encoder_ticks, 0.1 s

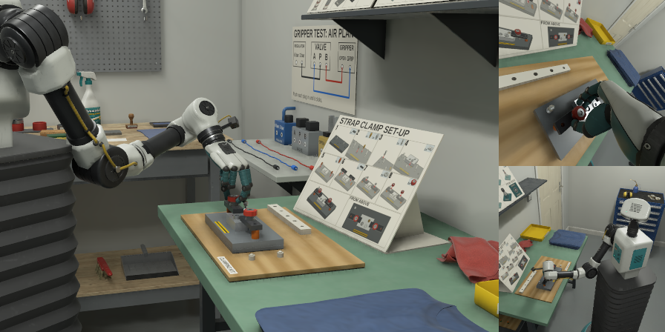R joints 28 -7 77 -45 -105 87, 491 -284 93, 0 0 -100, -9 -100 0, 31, tips 16 22 125, 24 68 126, 6 68 125, -10 42 56, -22 42 51. Torso joints 437. Base. Camera -741 -1287 481, 77 60 -19, 61 -79 0
2367,1966,2921,1533,848,3032,31,16,22,125,24,68,126,6,68,125,-10,42,56,-22,42,51,437,0,0,2048

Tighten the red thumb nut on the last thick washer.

2292,1969,3047,1572,965,2785,37,16,20,125,24,73,126,6,73,125,-10,41,62,-21,40,56,437,0,0,2048
